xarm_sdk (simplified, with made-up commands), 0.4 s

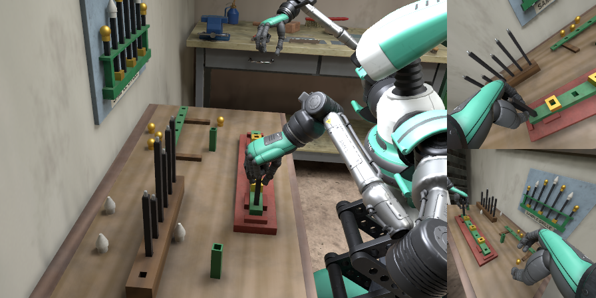R 426 -394 279, 2 42 -91, 84 49 24, 43, tips 15 18 124, 24 75 126, 6 76 125, -10 41 66, -21 39 60. L 451 185 132, 3 -7 -100, -100 -5 -3, 5, tips 16 -33 125, 16 -61 126, 6 -45 63, -10 -43 56, -22 -42 51. Base. Camera 497 935 615, 5 -88 -48, -100 -8 5
right.set_servo_cartesian([426.5, -394.4, 278.5, 165.1, -20.2, 125.5])
right.set_gripper_position(377)
right.move_thumb(14.9, 17.9, 124.0)
right.move_index(24.0, 75.5, 125.7)
right.move_middle(6.2, 75.5, 125.1)
right.move_ring(-9.7, 40.5, 65.9)
right.move_little(-21.2, 39.0, 59.5)
left.set_servo_cartesian([451.4, 184.6, 132.1, -178.4, -3.9, -87.2])
left.set_gripper_position(46)
left.move_thumb(15.5, -33.1, 124.8)
left.move_index(16.1, -61.5, 125.6)
left.move_middle(6.4, -45.2, 62.8)
left.move_ring(-10.2, -42.7, 55.5)
left.move_little(-22.0, -41.9, 50.6)
base.move(0.0, 0.0, 0.0)

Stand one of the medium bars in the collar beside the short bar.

right.set_servo_cartesian([426.5, -394.4, 278.6, 165.1, -20.2, 125.5])
right.set_gripper_position(379)
right.move_thumb(15.0, 17.8, 124.0)
right.move_index(23.9, 75.5, 125.7)
right.move_middle(6.2, 76.1, 125.1)
right.move_ring(-9.8, 40.6, 65.4)
right.move_little(-21.0, 38.9, 59.6)
left.set_servo_cartesian([450.5, 184.5, 172.8, -178.4, -3.9, -87.2])
left.set_gripper_position(117)
left.move_thumb(15.6, -26.9, 124.8)
left.move_index(15.1, -65.7, 125.6)
left.move_middle(6.5, -43.5, 72.0)
left.move_ring(-10.1, -40.8, 62.9)
left.move_little(-21.1, -39.9, 56.8)
base.move(0.1, 0.0, 0.0)
